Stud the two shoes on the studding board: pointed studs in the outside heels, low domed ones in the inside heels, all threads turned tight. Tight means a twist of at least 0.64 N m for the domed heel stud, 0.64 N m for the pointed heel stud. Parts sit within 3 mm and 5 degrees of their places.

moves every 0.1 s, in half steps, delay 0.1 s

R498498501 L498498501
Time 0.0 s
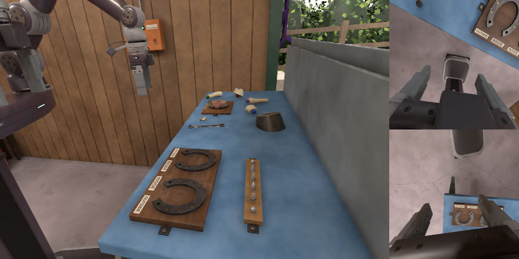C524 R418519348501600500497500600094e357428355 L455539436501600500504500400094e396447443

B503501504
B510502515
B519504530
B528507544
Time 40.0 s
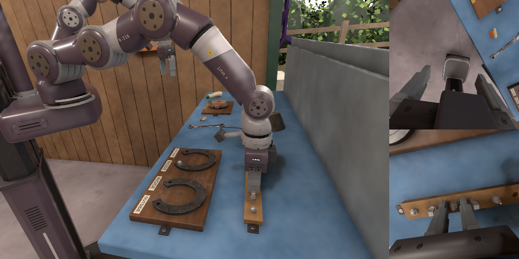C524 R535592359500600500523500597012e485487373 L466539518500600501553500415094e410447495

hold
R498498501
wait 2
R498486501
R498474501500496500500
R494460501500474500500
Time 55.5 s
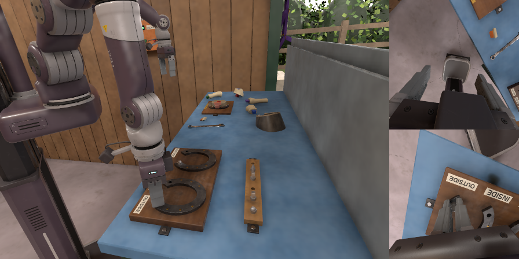C524 R474587347499600500481500598012e464462355 L465539518500600501553500415094e410447495

hold
R502498499500506498500
hold
hold
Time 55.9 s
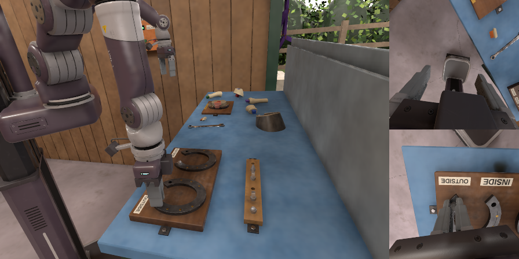C524 R474588347499600501504499600012e464462355 L465539518500600501553500415094e410447495

hold
R502498499498550500500
R502498499498600500500
R502498499498622500500
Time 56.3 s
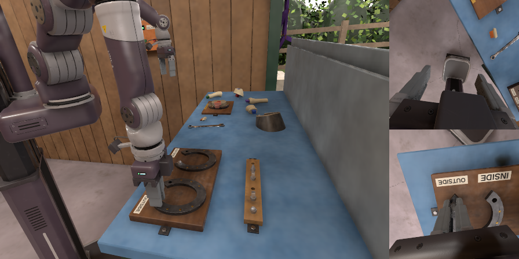C524 R474588347499600501526500596012e464462355 L465539518500600501553500415094e410447495

R502498499498624500500
R500498498496624499500
R501498496496624499500
R501498496498624500500
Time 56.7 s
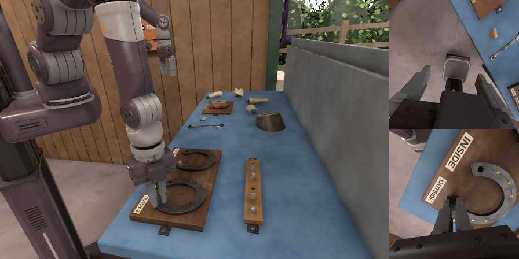C524 R474588347500600500591500541012e464462355 L466539518500600501553500415094e410447495

R501498496498626500500
R501498496498626501500
R499498496498624501500
R499498498498624501500
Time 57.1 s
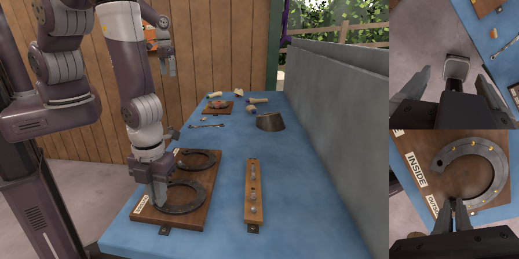C524 R475588347499600501584501445012e464462355 L466539518500600500553500415094e410447495

R499498498498624500500
R499498498498624501500
R499498498498622501500
R499498498496614501500
